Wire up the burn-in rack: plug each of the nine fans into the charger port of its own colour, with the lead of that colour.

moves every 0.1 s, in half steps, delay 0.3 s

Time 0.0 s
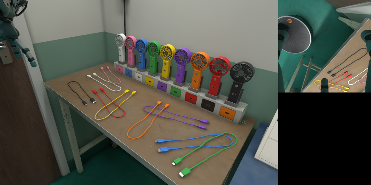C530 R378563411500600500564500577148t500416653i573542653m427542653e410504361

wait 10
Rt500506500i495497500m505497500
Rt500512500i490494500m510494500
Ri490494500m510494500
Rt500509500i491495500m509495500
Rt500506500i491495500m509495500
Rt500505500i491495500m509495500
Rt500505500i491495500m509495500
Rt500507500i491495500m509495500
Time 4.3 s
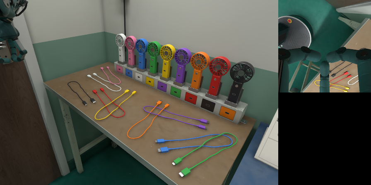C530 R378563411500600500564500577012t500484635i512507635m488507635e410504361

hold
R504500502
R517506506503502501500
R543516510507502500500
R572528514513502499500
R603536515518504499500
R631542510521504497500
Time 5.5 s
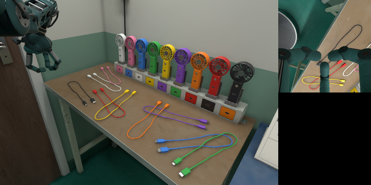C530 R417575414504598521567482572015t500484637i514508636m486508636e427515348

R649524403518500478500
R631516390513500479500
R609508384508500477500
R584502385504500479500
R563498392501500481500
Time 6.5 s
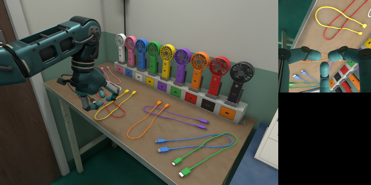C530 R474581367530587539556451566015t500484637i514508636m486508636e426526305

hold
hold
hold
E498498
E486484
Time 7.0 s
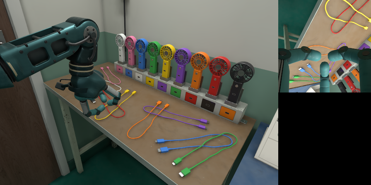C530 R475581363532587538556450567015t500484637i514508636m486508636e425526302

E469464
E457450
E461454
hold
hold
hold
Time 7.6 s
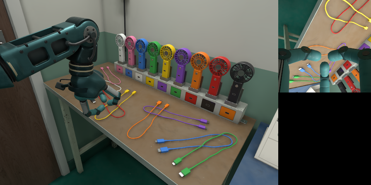C530 R475581363532587538556450567015t500484637i514508636m486508636e425526303

hold
hold
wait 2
B500500505
B500500518
B500500535
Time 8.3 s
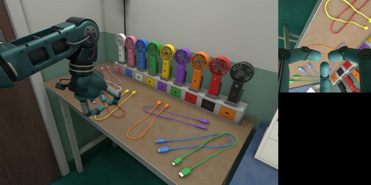C530 R475581363532587538556450567015t500484637i514508636m486508636e425526303

R498500501 B500500552
R497500502500498500500 B500500563
B500500570
B500500571
B500500566
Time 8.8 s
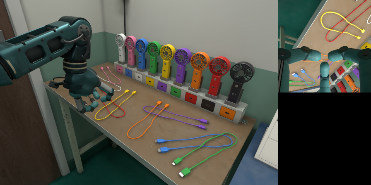C530 R467581370527587541548450572015t500484637i514508636m486508636e424526303

B500500557
B500500544
B500500528
R502500499 B502500509
R504500499 B509500489
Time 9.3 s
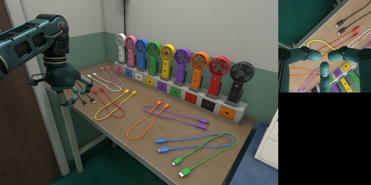C530 R447581380517587547529450582015t500484637i514508636m486508636e421526305

B522499471
R503500503500502500500 B537498455
B549498444
R506506510 B557497436
R505504506 B562496429
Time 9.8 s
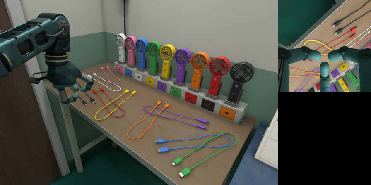C530 R451580383518586547531450581015t500484637i514508636m486508636e422526309

B563496426
B560496431
B553497438
B544498449
B532498464
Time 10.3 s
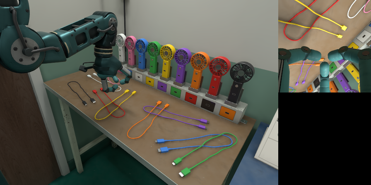C530 R486581401529587540550450571015t500484637i514508636m486508636e438526333

B518499480
R494498497
hold
R493496496
hold
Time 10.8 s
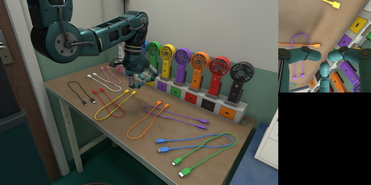C530 R508581406534587536560451563015t500484637i514508636m486508636e453526348

hold
hold
R507506499499498501500 B500500500
R510512490499494501500
R519522485499490501500
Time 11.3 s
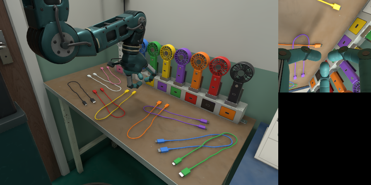C530 R506581406534587536559450563015t500484637i514508636m486508636e452526348

R529532481497488503500
R542540480496484504500
R546544479493482504500
R537538481494484503500
R526528484496490501500
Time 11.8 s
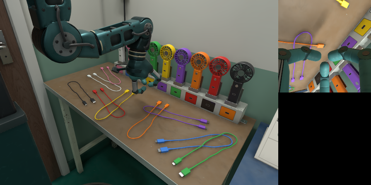C530 R511586403530588537555453569015t500484637i514508636m486508636e454526350

R517518489497494500500
R512512492499496501500
R506506497
hold
hold
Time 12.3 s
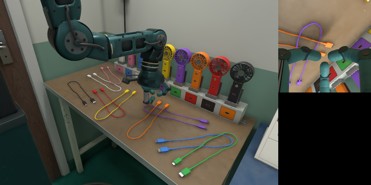C530 R519594399523590537548456576015t500484637i514508636m486508636e459526354

hold
Rt500503507
Rt500509507
Rt500516498
Rt500523484
Rt500523482
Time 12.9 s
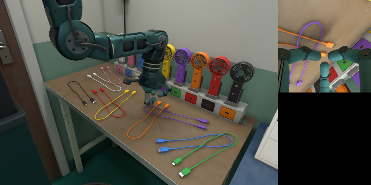C530 R519595399523590537548457576015t500485640i514508636m486508636e460526355

Rt500521481
Rt500518483
Rt500516482
hold
hold
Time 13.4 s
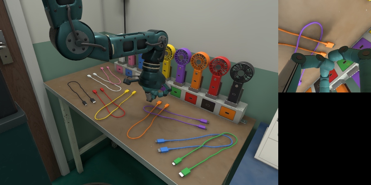C530 R519595399523590537548457576014t500514625i514508636m486508636e460526355

R501508501
R503516506
R504526510
R504532513499500499500
R505538514t500500498
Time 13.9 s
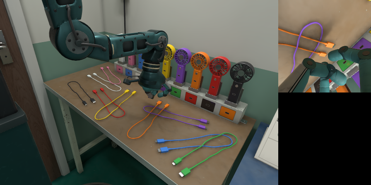C530 R519595399523590537548457576025t500529607i514508636m486508636e460526355

R508542514
R507536510
R504528507
R501520504
R499518501t500500501
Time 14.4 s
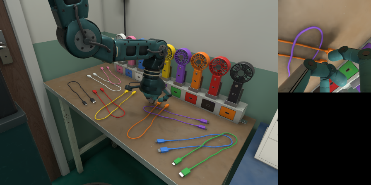C530 R521605402523590536548457576025t500530605i514508636m486508636e465525358

R503512503
R506506506t500500501
R505500509t500500501
R503500506
Rt500500499
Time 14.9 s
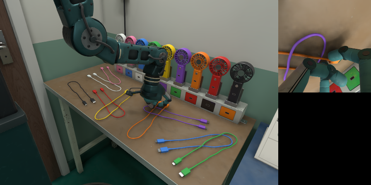C530 R521610403523590536548457576025t500530606i514508636m486508636e467525360

Rt500499498
R500500500
Rt500500499
Ri492495502m508495502
Rt500500501i490494499m510494499
Ri487492488m513492488
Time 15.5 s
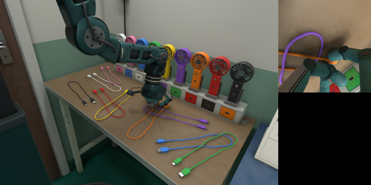C530 R522610404523590536548457576024t500529604i514508636m486508636e468525361

Rt500500502i487492487m513492487
Ri487492487m513492487
Ri487493487m513493487
Rt500500498
hold
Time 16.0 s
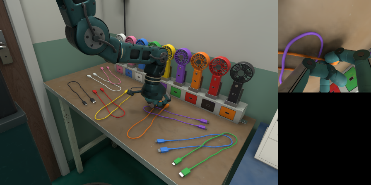C530 R522610404523590536548457576015t500529606i508505634m492505634e468525361

hold
hold
R500496500
R500490500
R500484500
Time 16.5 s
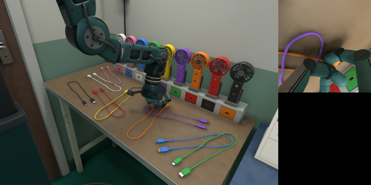C530 R522610404523590536548457576015t500529604i508505633m492504633e468525361

R501476499
R504460496
R512446489
R529438475499504501500
R548438460499506501500
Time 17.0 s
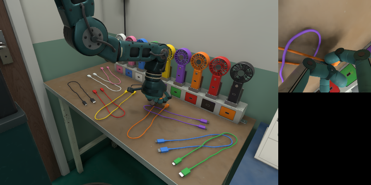C530 R523606404523590536548457576015t500529604i508505633m492504633e467525360

R565448449497508500500
R571458444497508500500
R571464441499508501500
R572464440497508500500
R572464440496508501500
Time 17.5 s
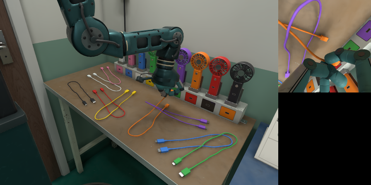C530 R534591395525591534551458575015t500529604i508505633m492504633e469525359

R571464441496508501500
R571464441496508501500
R572464440497508500500
R575466443497510500500
R575472451496510501500
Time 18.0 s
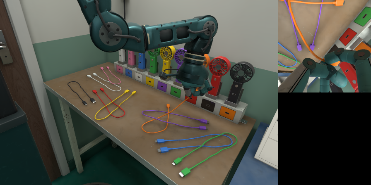C530 R552582379526592531557460572015t500529604i508505633m492504633e482522359

R569484474
R558496497500504500500
R539506512500502500500
R525506515
R515506513
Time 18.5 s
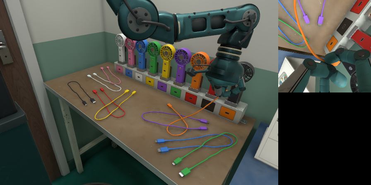C530 R571575368526593527562462569015t500529604i508505633m492504633e500514357

R510504510
R506502506
hold
hold
hold
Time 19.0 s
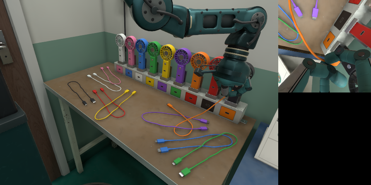C530 R577577371527593527562462568015t500529604i508505633m492504633e507509359

R499502499
R499512499e500514500
R500528500e500530500
R500544500e500542500
R500552500e501544501
R500552500e501542501
